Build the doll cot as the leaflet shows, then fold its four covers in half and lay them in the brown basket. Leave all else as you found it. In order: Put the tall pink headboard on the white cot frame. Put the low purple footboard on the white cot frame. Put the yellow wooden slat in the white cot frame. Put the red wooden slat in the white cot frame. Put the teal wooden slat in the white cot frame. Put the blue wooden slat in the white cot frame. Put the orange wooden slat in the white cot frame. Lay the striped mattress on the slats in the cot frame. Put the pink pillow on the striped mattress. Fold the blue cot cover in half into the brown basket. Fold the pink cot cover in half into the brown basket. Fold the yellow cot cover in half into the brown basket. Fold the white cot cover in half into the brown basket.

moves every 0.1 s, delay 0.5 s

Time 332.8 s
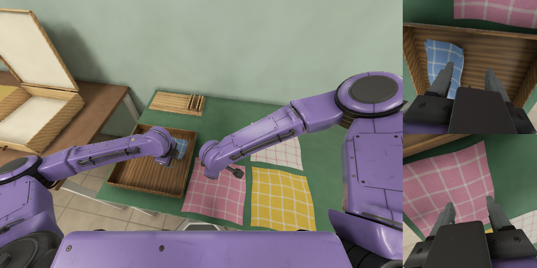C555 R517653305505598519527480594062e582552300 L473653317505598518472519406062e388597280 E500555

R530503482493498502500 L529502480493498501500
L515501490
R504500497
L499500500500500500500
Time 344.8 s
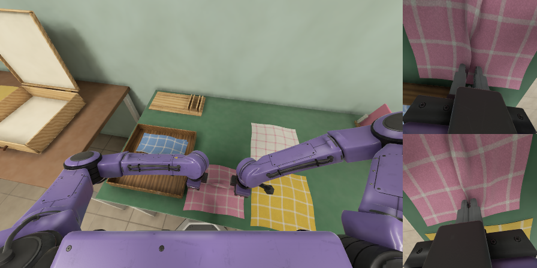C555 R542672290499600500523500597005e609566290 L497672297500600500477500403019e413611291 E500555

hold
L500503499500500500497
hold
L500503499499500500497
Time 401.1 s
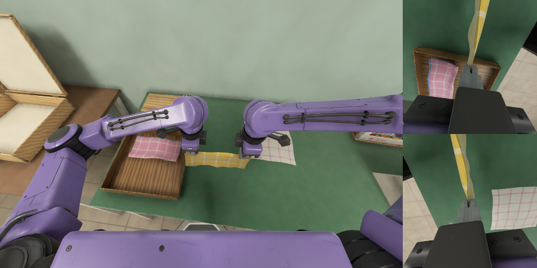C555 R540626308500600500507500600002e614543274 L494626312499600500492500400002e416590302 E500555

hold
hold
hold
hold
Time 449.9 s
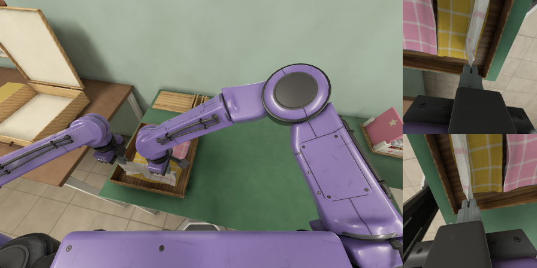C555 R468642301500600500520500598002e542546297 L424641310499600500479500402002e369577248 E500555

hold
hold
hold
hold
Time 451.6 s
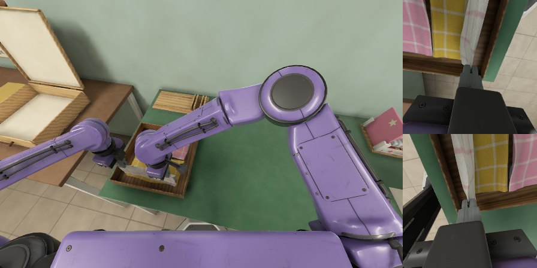C555 R468644297500600500522500598002e540547297 L423643307499600500477499403002e368577245 E500555

R504507517489501503500 L504507519489501503500e510516537
R504511521486501504500 L505511523486501504500e515520546
R505515523484501505500 L506515525484501505500e519521549
R505519526482500505500 L506519526483501505500e525520552
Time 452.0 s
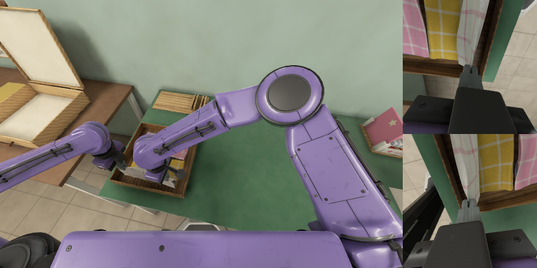C555 R467645295500600500525500597002e539546296 L423645306499600499475499403002e368577245 E500555

R506522527481500505500 L506521527482500505500e529518551
R506524526482500505500 L506523526482500505500e532517548
R506524524483500505500 L505523524483500505500
R504522520484500505500 L504521521485500505500
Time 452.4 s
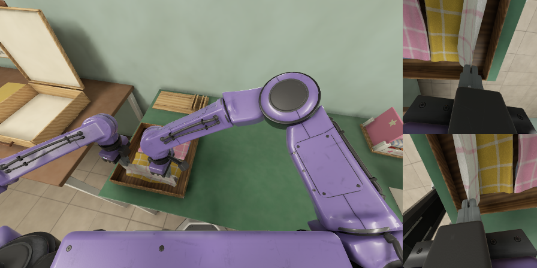C555 R468647300497599489526512596002e544553300 L424647311496599487474487404002e371581256 E500555

R504519516486500504500 L504518517486500505500
R502515511487500503500 L503514512488500504500
R502511508489500503500 L502510508489500503500
L501505504493500502500
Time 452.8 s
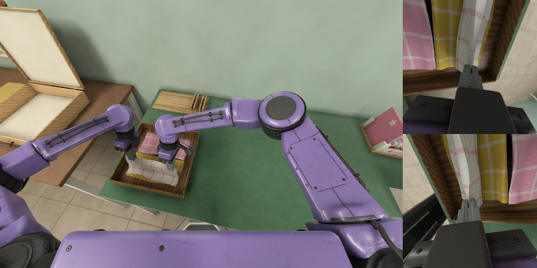C555 R469653308492595470525531592002e548568304 L425653319491595469474468409002e381588273 E500555

R500502502496500501500
R500500500 L500501500
hold
hold
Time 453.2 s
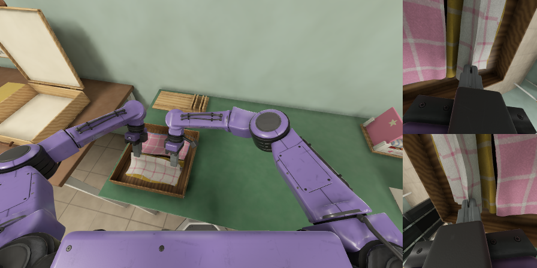C555 R471661315486586451523551583002e546582303 L427661327485585450477448418002e392591286 E500555

hold
hold
R501499504500499500500 L500499501499499500500
R502499508499498501500 L500498502498497500500
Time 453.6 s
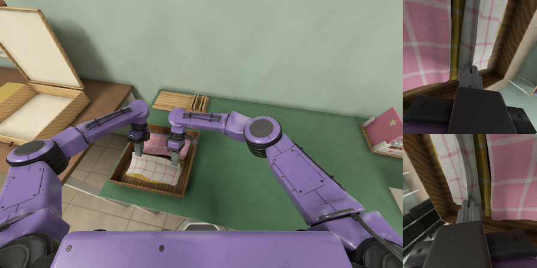C555 R471662316485582445522557579002e544586302 L427662328484582445478442421002e396592289 E500555

R502499509498496501500 L501498503498496500500
R502500508 L501499503
R501500505499497500500 L500500502500498500500
L500500501
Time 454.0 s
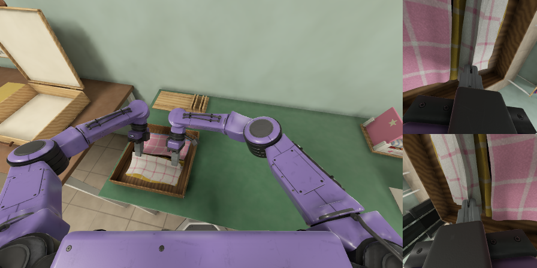C555 R471662316485582445522557579002e544586302 L427662328484582445478442421002e396592289 E500555

hold
hold
hold
R500499501501500500518 L500499500500500500518
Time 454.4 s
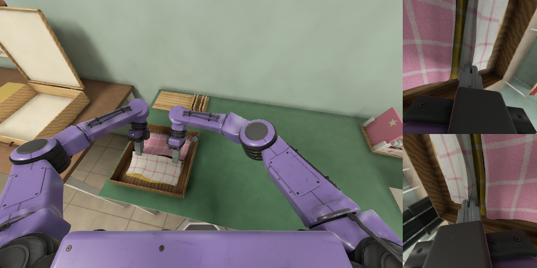C555 R472662319486581443518559579002e541587301 L427662329486581442481441422002e397592290 E500555

R500498502 L500499500500499500500
R501498502 L500498501
R501497503 L500497502
R501496505 L501495504
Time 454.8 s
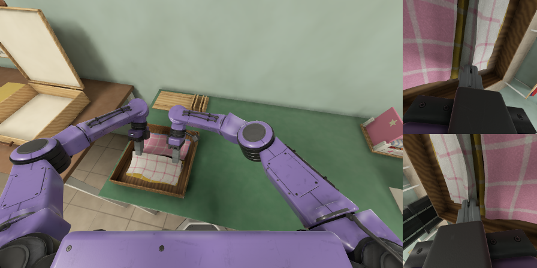C555 R472662319487581443517559579002e540588301 L427662329486581443482441421002e397592290 E500555

R501494507 L502494507
R502491510501499500500 L502491510501500500500
R503487512504499499500 L503488512504500500500
R503483515508499498500 L503483513508499499500e495494498
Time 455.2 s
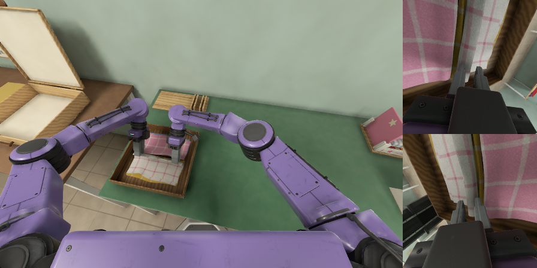C555 R472662320487581443517558580020e540588301 L427662329487581443482441421020e397591290 E500555

R503479515512499497500 L503479513512499498500e488495492
R503475513515499497500e516470508 L502475512515499497500
R502473510517500497500 L502473510517500496500
R502480506513500498500 L502480506513500497500
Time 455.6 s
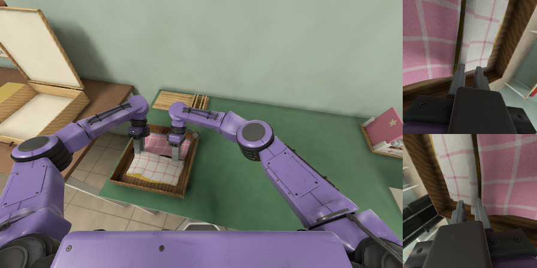C555 R473660323487582444517558580020e539587301 L428659332487581443482442421020e399590291 E500555

L501489503
hold
hold
L500500500
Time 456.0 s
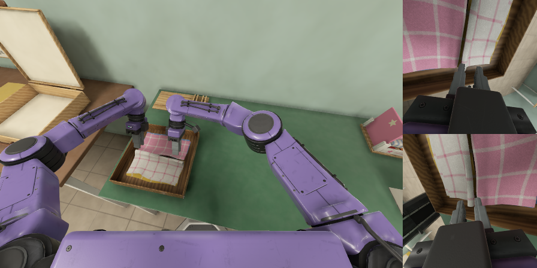C555 R474653327491589456518545588020e542580302 L429652336490589455482454413020e396588289 E500555

hold
R499501492501500500496 L500496498501500500540
R499504480503500499500 L498490498504500499540
R498510471503500499500 L496484497506500499540
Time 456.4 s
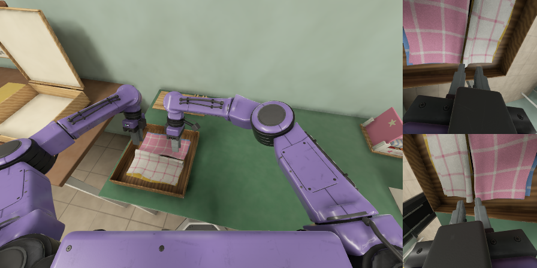C555 R474649329492593464519537591020e545573304 L429648338491593463481462409020e391587286 E500555

R497517467502500499496 L495481496508500498534
R496523470501500500500 L495480496508500498500
R496528476500500500497e500513501 L495480496508500498500
R497528485 L495480497508500498500
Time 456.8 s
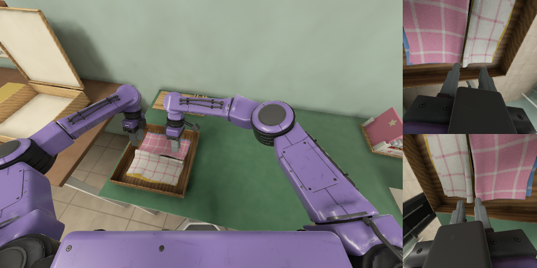C555 R474649327492593465519536591016e546573304 L429648337491593464481463409054e391586286 E500555

R499524493500500500497 L495480497508500499500e487496484
R500517499 L494481495507499499500
R501510505499500501497 L492483492506498499500
R502504509498500501500 L490485490505498499500
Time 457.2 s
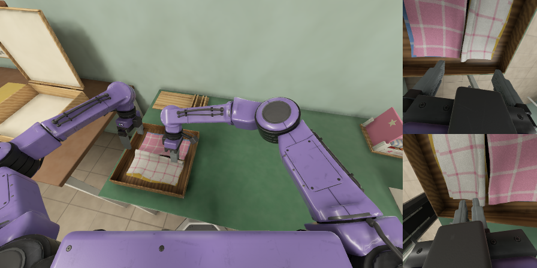C555 R473654318493594467519534592012e548571304 L427642337493596471480471406094e386584282 E500555

R503502512497500501500 L488487489505497499500
R503501513497500501500 L488488488504497499500
R503500514497500501500 L487488488504496499500
R503499514497500500500 L487488487504496500500
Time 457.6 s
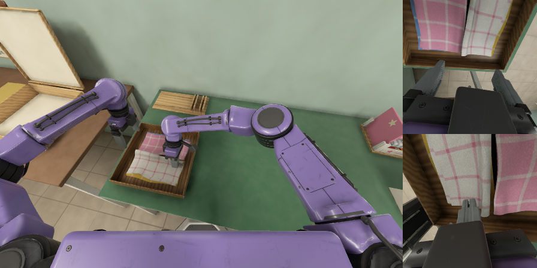C555 R472663314493594467519534592000e547576304 L425635335495598482480481404094e381582276 E500555

R503499513497500500500 L487488487504496500500
R502498512 L488488487504497500500
R502495511 L488488487503497499500
R502490509501500500500 L487487487503497499500
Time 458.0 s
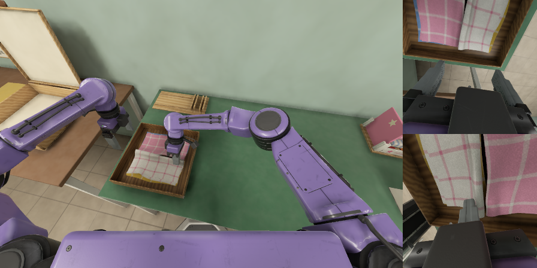C555 R473664318492593464519537591000e546579304 L422631332497599487483487402094e377580269 E500555

R501483507503500500500 L487487487504496499500
R501474505506500499500 L487487488504496500500
R501465502508500498500 L488488487504496500500
R500467500508500498500e509471502 L490490489503497500500
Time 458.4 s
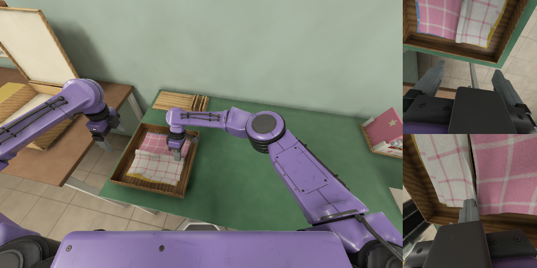C555 R474663323492592461518540590000e545581303 L417626327498600493488493401094e373577262 E500555

R500479499 L494494493
hold
hold
R500500501500500500500
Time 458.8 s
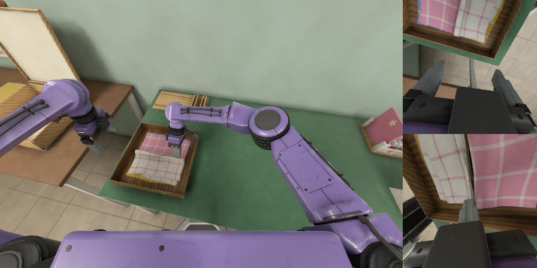C555 R474657325492593465519536591000e545577304 L412622323499600498492497400094e370575253 E500555

hold
R500500498501500500500
R499504491504500500500
R498508484507500499500
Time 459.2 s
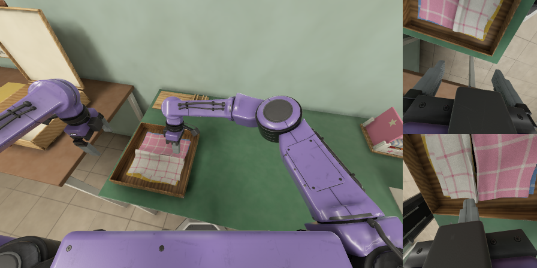C555 R474650325494595470519530593000e548570304 L410619320499600500494500400094e369574249 E500555

R497510478509500498500
R496511475510500498500
R496511474511500498500
R495511474511500498500e493486496
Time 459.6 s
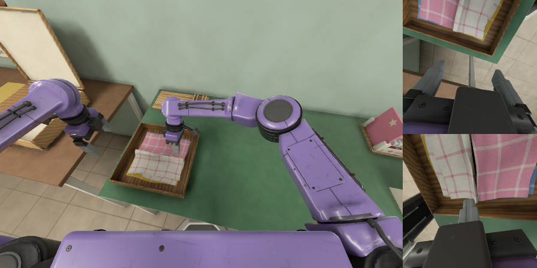C555 R474650325494595471519530594000e548569304 L410619320499600500494499400094e369574249 E500555

R496512476510500498500 L500500500
R496514478509500498500
R497518481509500498500
R498522485508500498500
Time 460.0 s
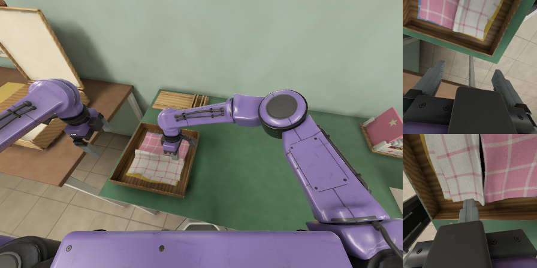C555 R473653318496598481520519596000e548565304 L410619320499600499494499400094e369574249 E500555

R498526489506500499500
R499526494504500500500
R500519497502500500500
hold
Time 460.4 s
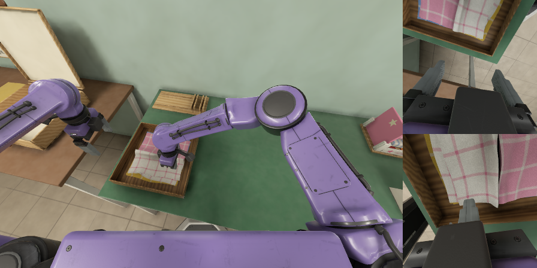C555 R472658310498600493520507598000e545561302 L410619320499600499494499400094e369574249 E500555

hold
hold
R500502500e503505502
R500504500e504509503
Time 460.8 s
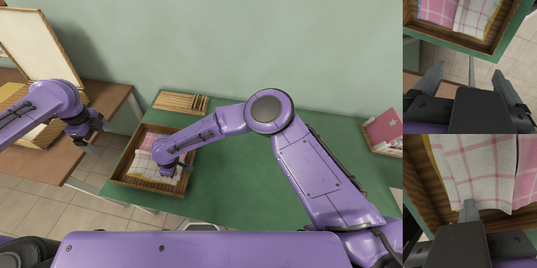C555 R471665306500600500520500598000e539561301 L410619320499600500494499400094e369574249 E500555

R500505500e506512504
R500504500e504510503
Re504506502
hold
hold
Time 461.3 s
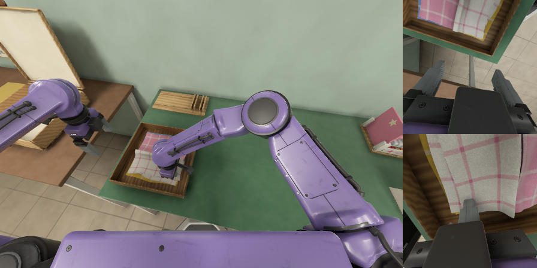C555 R471668306500600501520499598000e538562301 L410619320499600500494499400094e369574249 E500555

hold
R500501500
R500502499
R500502498
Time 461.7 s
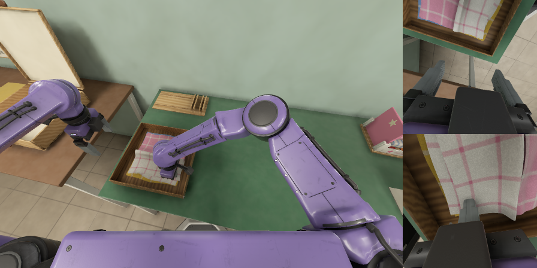C555 R471670306500600501520500598000e539566302 L410620320499600500494499400094e369574249 E500555

R499501497
R499501496
R498501496
R498501496
R498500496
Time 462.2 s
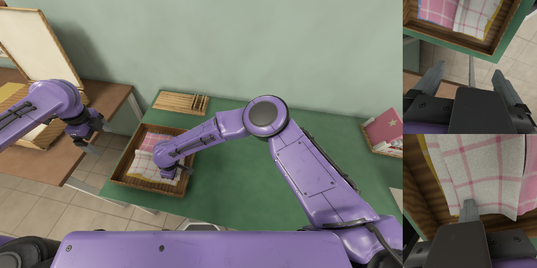C555 R471670306500600501520499598000e540566302 L410620320499600500494499400094e369574249 E500555

hold
R499501498
R500501499
hold
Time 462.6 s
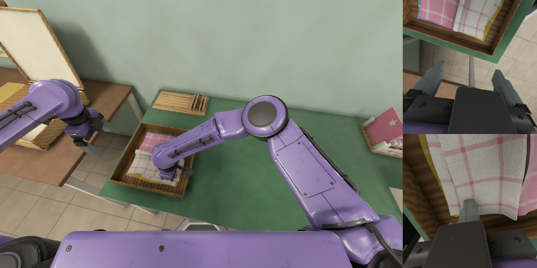C555 R470670305500600501520499598000e539566301 L410620320499600500494499400094e369574249 E500555

hold
R500500500
R500499500
hold
hold
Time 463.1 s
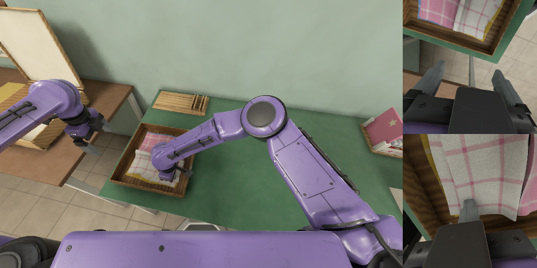C555 R470670304500600501520499598000e538566301 L410620320499600500494499400094e369574249 E500555

R500500498
R500500497
R500500496
R499500497
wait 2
R500500499
hold
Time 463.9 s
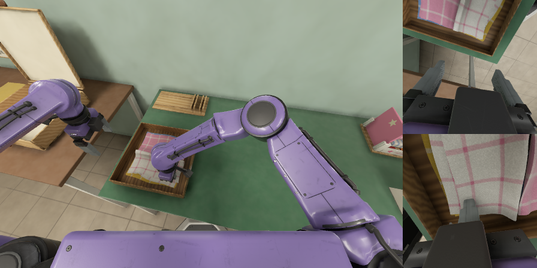C555 R470670304500600501520499598000e538566301 L410620320499600499494499400094e369574249 E500555

hold
hold
R500499500
hold
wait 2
